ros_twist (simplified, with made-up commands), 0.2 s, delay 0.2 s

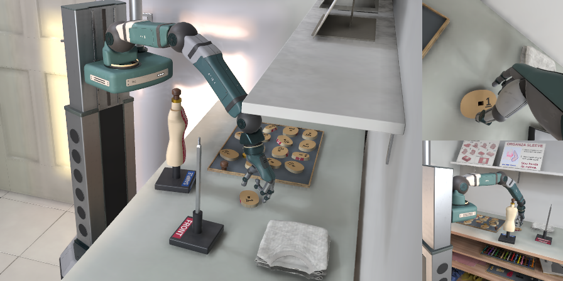R 727 -25 42, -35 -6 -94, 94 5 -35, 46, tips 15 5 125, 15 89 125, 7 43 74. Base. Camera 1542 -1177 861, -60 68 -42, 74 67 3

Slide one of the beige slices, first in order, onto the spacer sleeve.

twist: {linear: {x: -0.021, y: 0.000, z: 0.005}, angular: {x: -0.40, y: -0.45, z: 0.89}}
gripper: {position: 0.047}
thumb: {thumb_x: 0.000, thumb_y: 0.000, thumb_z: 0.000}
index: {index_x: 0.000, index_y: 0.000, index_z: 0.000}
middle: {middle_x: 0.000, middle_y: 0.000, middle_z: 0.000}
cmd_vel: {linear: {x: 0.000, y: 0.000}, angular: {z: 0.00}}
